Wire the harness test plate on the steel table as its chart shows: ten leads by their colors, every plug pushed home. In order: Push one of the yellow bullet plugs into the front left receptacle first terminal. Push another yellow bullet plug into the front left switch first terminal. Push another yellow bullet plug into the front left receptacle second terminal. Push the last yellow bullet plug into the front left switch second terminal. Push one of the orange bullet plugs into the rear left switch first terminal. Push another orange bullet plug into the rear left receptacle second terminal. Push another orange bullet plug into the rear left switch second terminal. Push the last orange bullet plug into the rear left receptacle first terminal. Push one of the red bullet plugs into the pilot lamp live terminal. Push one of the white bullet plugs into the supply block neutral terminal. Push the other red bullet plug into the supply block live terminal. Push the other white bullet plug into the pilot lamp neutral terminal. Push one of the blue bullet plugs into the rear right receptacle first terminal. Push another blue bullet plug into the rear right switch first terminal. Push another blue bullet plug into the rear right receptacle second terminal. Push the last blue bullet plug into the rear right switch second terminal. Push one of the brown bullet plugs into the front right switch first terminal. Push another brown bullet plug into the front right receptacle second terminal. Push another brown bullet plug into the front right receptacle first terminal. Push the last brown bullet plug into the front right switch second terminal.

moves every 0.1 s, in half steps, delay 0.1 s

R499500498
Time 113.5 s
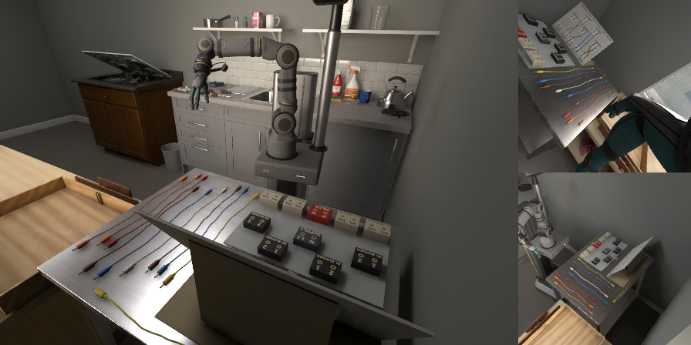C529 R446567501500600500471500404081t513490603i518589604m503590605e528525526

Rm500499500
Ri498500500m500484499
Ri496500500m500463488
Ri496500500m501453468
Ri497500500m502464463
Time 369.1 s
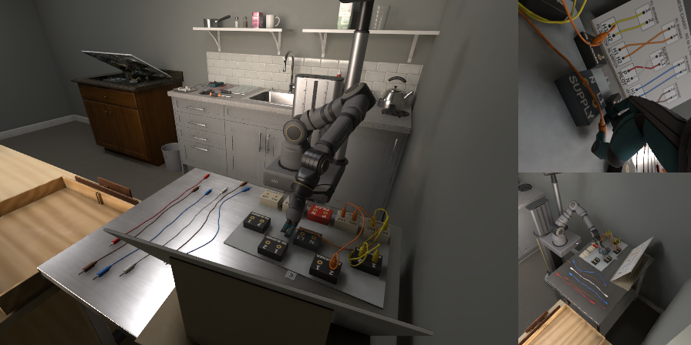C529 R522625389472595510466500406002t515528590i516548592m505537554e585552469

R501348494497502492500e496468535
R503336488493502483500
R511350475485504466500
R518382460478504449500
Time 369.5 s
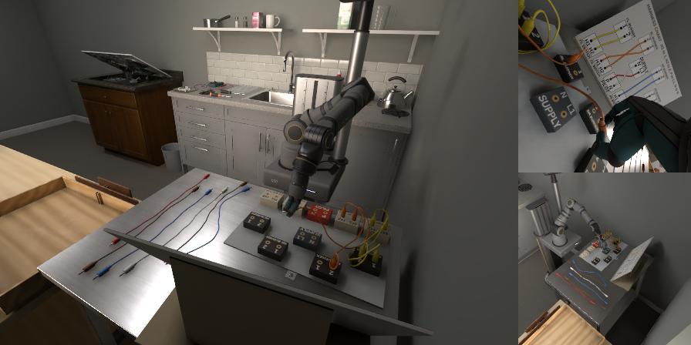C529 R524601387479598507466499406002t515528590i516548592m505538553e583546474

R525426445470506431500
R531462431464508415500
R535486423458508404500
R539496420455510400500
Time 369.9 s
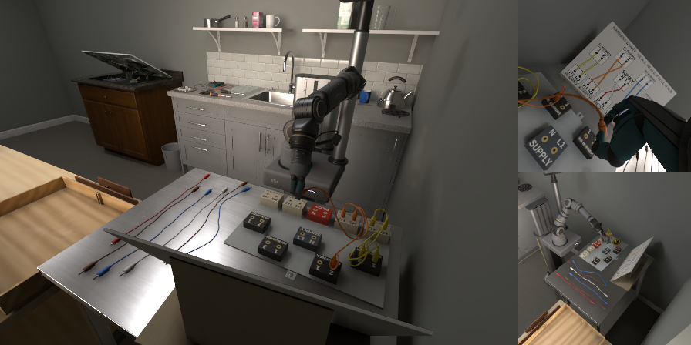C529 R529592379514599493462499407002t515528590i516548592m505538553e570538472

R542500421454510402500
R539506425457510406500
R534520434462508419500
R526540444468508432500
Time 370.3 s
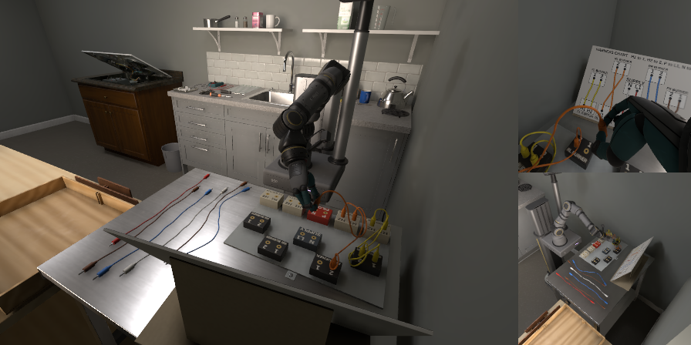C529 R538592366561574471457499410002t515528590i516548592m505538553e558537466

R516570461478506452500
R508596477485504469500e499554437
R503614490e506558439
R500614497e507558445
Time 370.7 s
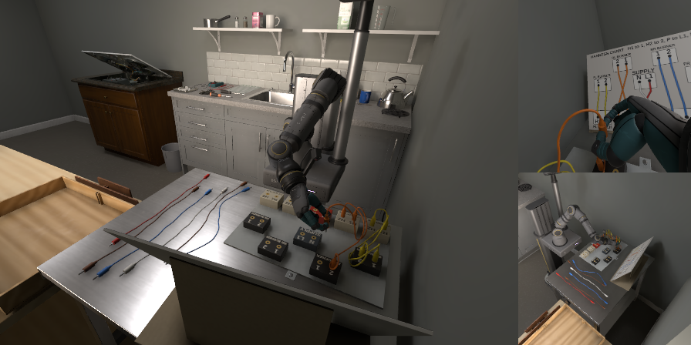C529 R541604359577551461455500411002t515528590i516547592m505538553e557545456

R498592501499502498500e505546459
R498566501
R498538501
R498518501
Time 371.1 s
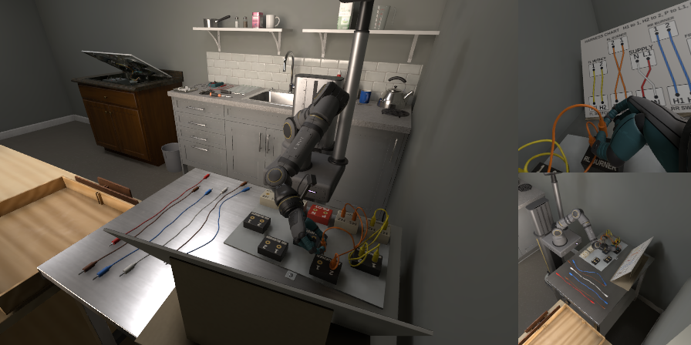C529 R541616359577550460454500411002t515528590i516547592m505538553e557551451

hold
hold
hold
hold
hold
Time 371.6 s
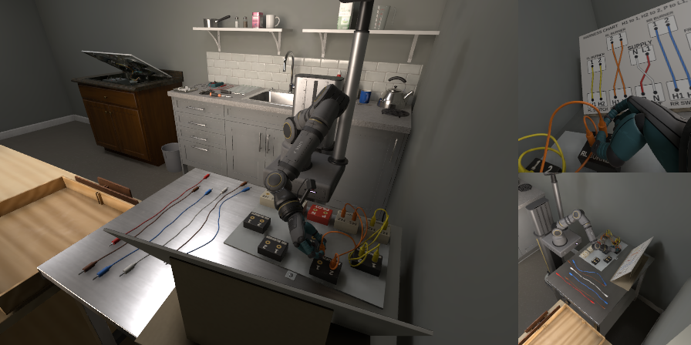C529 R541617359577550460454500411002t515528590i516547592m505538553e557551450

hold
R498502501504500509500
R498506501510500517500t503509496
R498510501512500523500
R498512501513500525500
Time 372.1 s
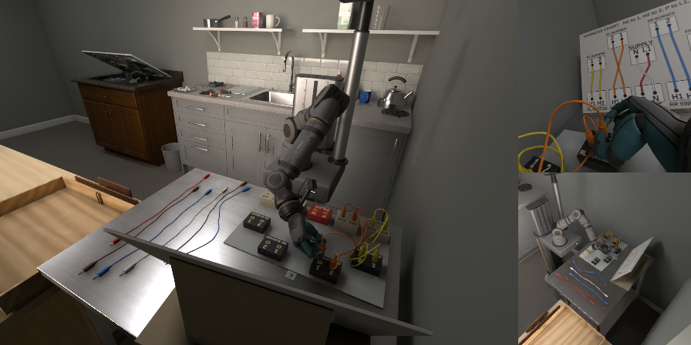C529 R541619359573557462454500411002t516528590i516547592m505538553e558551451

R497512500
R497510500505500511500
R497510500
R497510500
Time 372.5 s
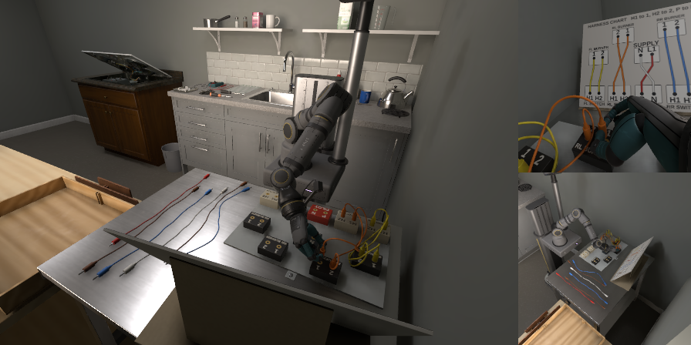C529 R541621359568564465454500411002t516528590i516547592m505538553e560551452

hold
hold
hold
hold
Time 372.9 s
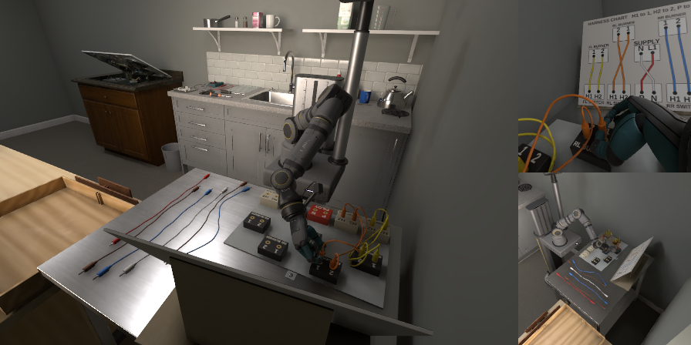C529 R541622359568564465454500411002t516528590i516547592m505538553e560551451

hold
hold
hold
hold
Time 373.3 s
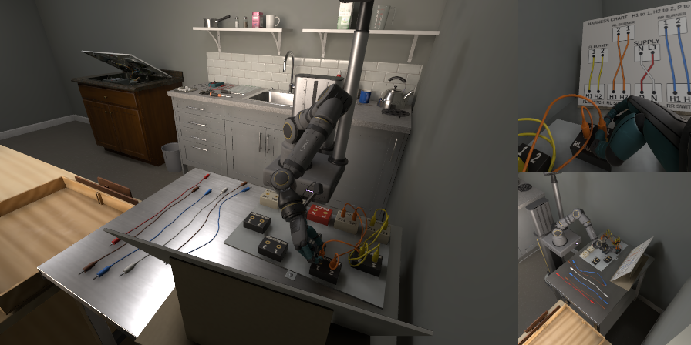C529 R541622359568564465454500411002t516528590i516547592m505538553e560551451

hold
hold
hold
hold
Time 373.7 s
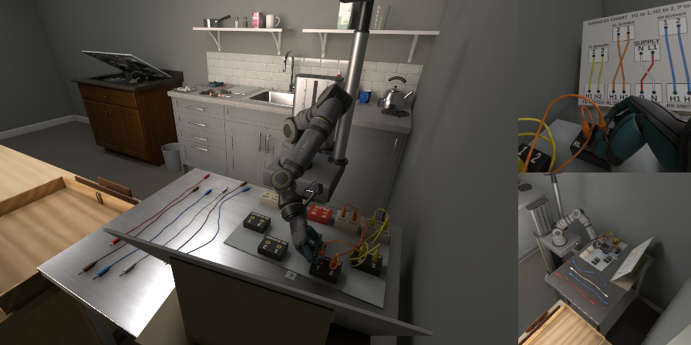C529 R541622359568564465454500411002t516528590i516548592m505538553e560551451

Rt500508497
hold
hold
hold
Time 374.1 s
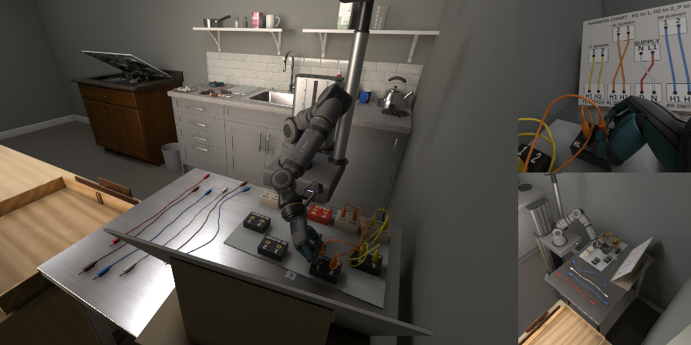C529 R541622359568564465454500411002t516528590i516547592m505538553e560551451

R500502503t501514493i502487491
R500504503t502518490i503483488
R500506503i503482487
R500508503t502519489
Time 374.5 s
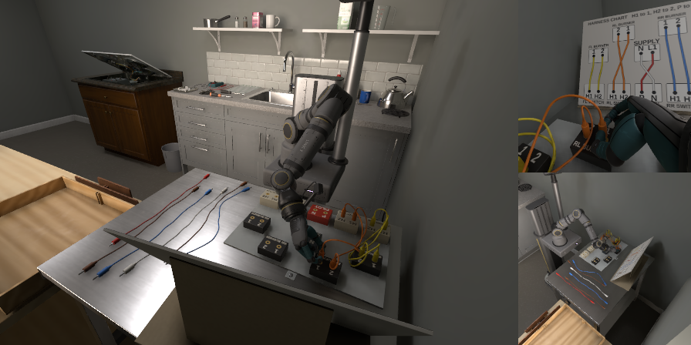C529 R541622359568564464454499411002t516528590i516548592m505538553e560551451

R498508504498500501500
R498508504497500502500
R497510502495500504500
R498510501492500503500
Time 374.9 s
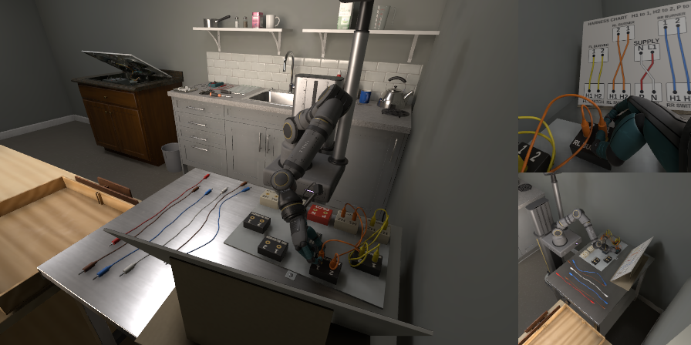C529 R541623359567564463454498411002t515529590i516548592m505538553e560552451

R498508501491500504500
R498508501491500504500
R498510501494500505500
R498510501494500505500e512512496
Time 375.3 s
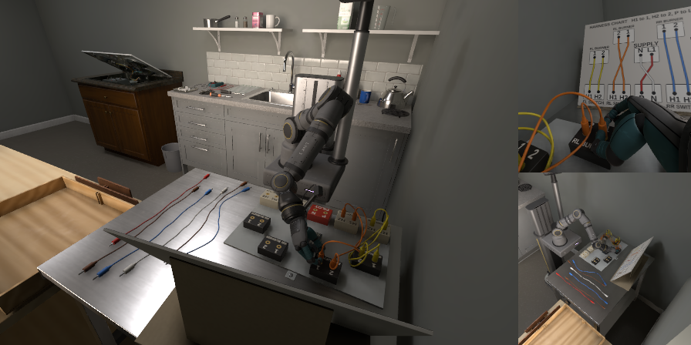C529 R541623359566564460454492411002t516529590i516548592m505538553e560552450

R498512501494500505500
R500512500492500506500
R501514502492500506500
R501514502492500503500
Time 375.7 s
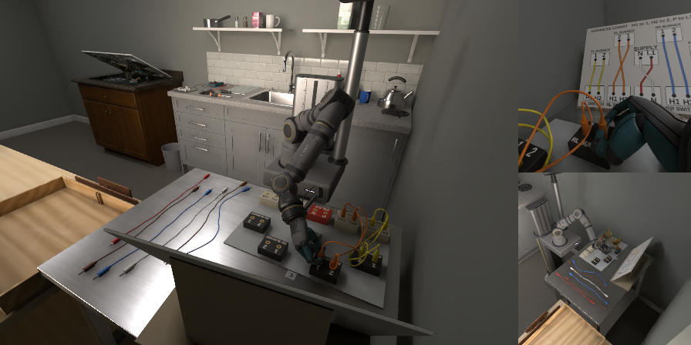C529 R541624359565564458454488412001t517529590i516548592m505538553e562554450

R498514501492500503500
R497514502494500505500
R497516502494500505500
R498516501495500504500t499517491i504481487
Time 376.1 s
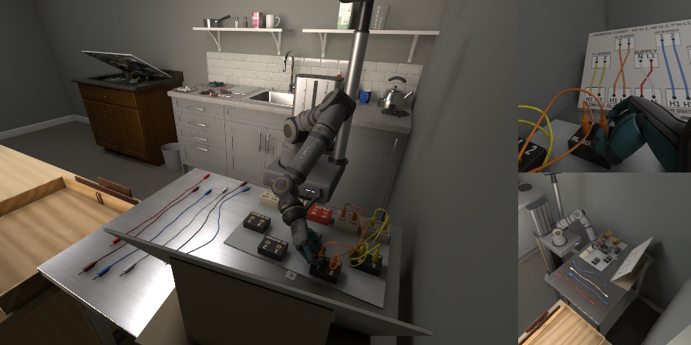C529 R541624359563563455455482413000t518530589i516548592m505538553e563555450

R500518503497500502500
R500514503
hold
hold
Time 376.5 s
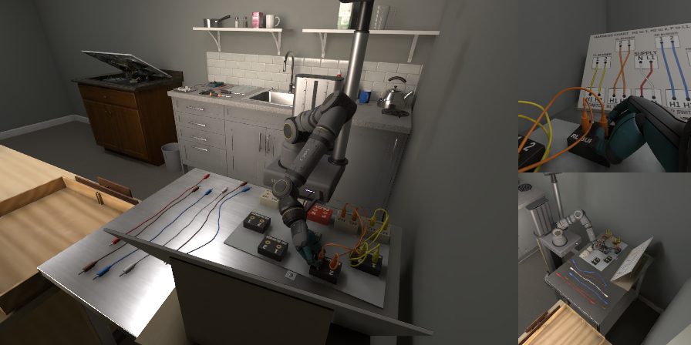C529 R541625359563562453455480413000t518530589i515548592m505538553e563556449

hold
R500506503t498508496i502489494
R500500503t500499500i500499500
Ri500501500
Rt499498500i498501500
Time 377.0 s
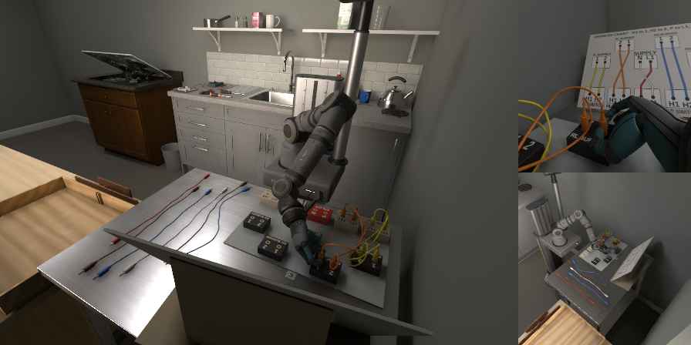C529 R541625359562563454455480413003t519529589i516551593m505538553e563555450

R500498500t499498500i499501499
R500498500t500497500i500501499
Rt498494501i498506499m500499503
Rt497495501i498507499m500500505
Ri499505500m500500505
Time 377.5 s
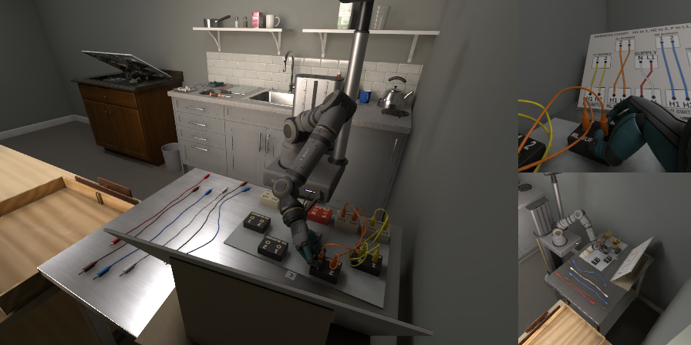C529 R541625359562563454455480413010t517524590i514556592m505537555e563555450

Rt498499500i500501500m500500505
Rt497499500m500500504
Rm500499504
R492496506
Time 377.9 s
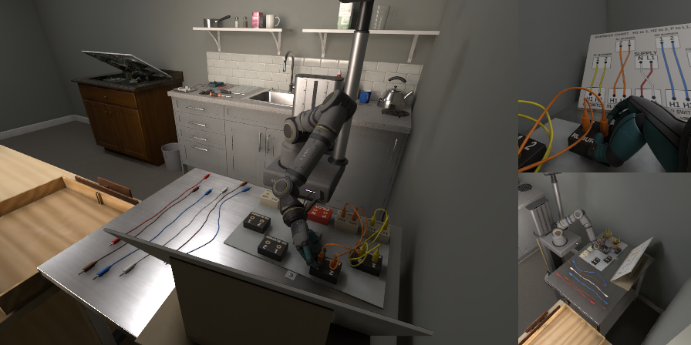C529 R541625359562563454455480413011t516523590i514557592m505537561e563555450

R481488514t497499501
R468474523
R458456530e487470517
R459448529t501500500
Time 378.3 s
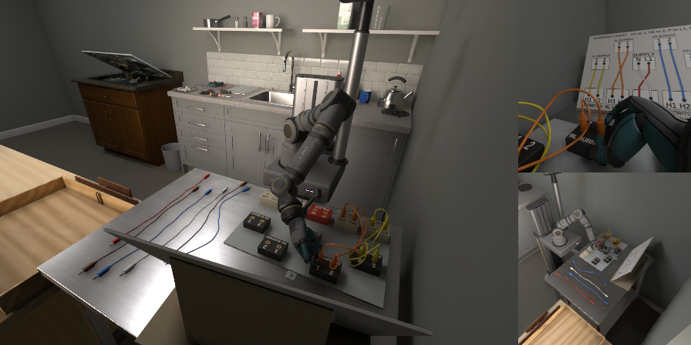C529 R538622362562563453455480413012t513522591i514557592m505536562e562552451

R472452520
R485466511
R494480502
hold
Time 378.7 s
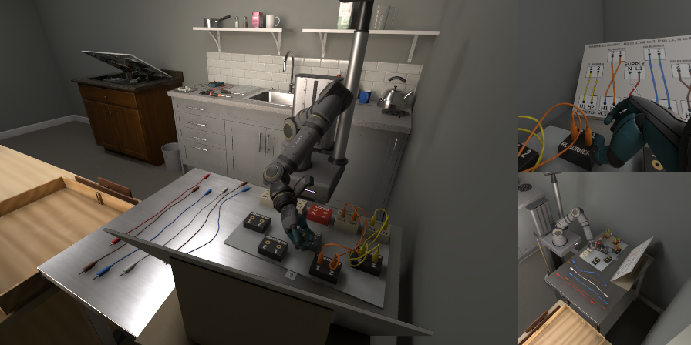C529 R534616364562563453455480413012t514522591i514557592m505536562e560548454

hold
hold
hold
B497497500
B489488500
